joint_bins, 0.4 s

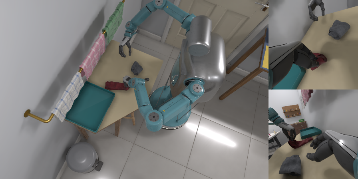R joints 105 37 -139 81 -149 -44 -71, 512 -103 891, -42 72 -55, 80 58 15, 27, tips 15 26 124, 21 67 125, 4 68 125. L joints 102 50 -109 121 59 -49 44, 464 141 872, -6 5 -100, -77 63 8, 0, tips 15 -34 126, 21 -50 125, 4 -48 126. Torso joints 257. Base. Camera 464 761 2213, -3 -41 -91, -99 -14 10

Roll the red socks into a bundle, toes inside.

128 128 128 128 128 128 128 71 128 128 128 128 128 128 128 128 128 138 111 129 111 168 105 113 0 128 128 128 128 128 128 128 128 128 128 128 128 128
